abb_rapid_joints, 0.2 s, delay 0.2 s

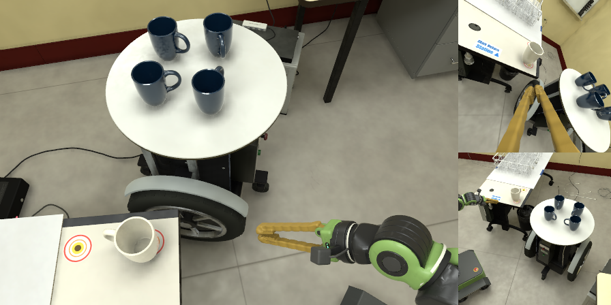R joints 7 3 148 24 41 94, 614 -4 900, 77 17 -61, 61 -45 65, 0. Torso joints 125. Camera 546 218 1608, 29 -41 -86, -83 -55 -1
MoveAbsJ [7.3,3.1,147.6,24.2,41.1,93.8], vmax, fine, tool0;
g_MoveTo 0.0;
Set_torso [125.4];

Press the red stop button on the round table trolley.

MoveAbsJ [16.0,12.1,153.5,29.9,47.2,67.4], vmax, fine, tool0;
